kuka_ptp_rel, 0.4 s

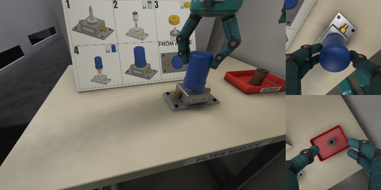R joints 67 77 -41 98 -107 87 -40, 553 -394 201, 38 -11 -92, -28 -96 1, 52, tips 0 -35 145, 12 34 147, -12 34 146. L joints 99 4 -64 52 79 -94 115, 489 -137 119, 0 0 -100, -65 -76 0, 45, tips 0 35 145, 12 -27 146, -12 -27 146. Torso joints 472. Base. Head 0 35. Camera 196 0 220, 82 0 -58, 0 -100 0

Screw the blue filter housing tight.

R: PTP_REL {A1 0.09, A2 0.04, A3 0.04, A4 0.09, A5 0.01, A6 0.08, A7 0.07}
R: GRIP(51.7)
L: PTP_REL {A1 0.85, A2 0.61, A3 -1.91, A4 0.34, A5 1.97, A6 1.10, A7 -45.21}
L: GRIP(27.9)
L: SET_thumb({thumb_x 0.0, thumb_y -15.3, thumb_z -6.2})
L: SET_index({index_x 0.0, index_y 11.2, index_z -3.9})
L: SET_middle({middle_x 0.0, middle_y 11.1, middle_z -4.6})
